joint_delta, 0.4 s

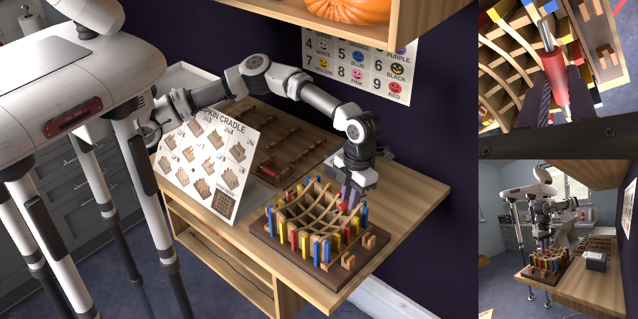R joints 31 106 99 73 64 88 -85, 449 -554 167, -12 6 -99, -29 -96 -2, 19. Torso joints 677. Base. Camera -325 -1027 1034, 52 59 -62, 68 -72 -11

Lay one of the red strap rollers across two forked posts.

R603466534380504483387481 B500500500
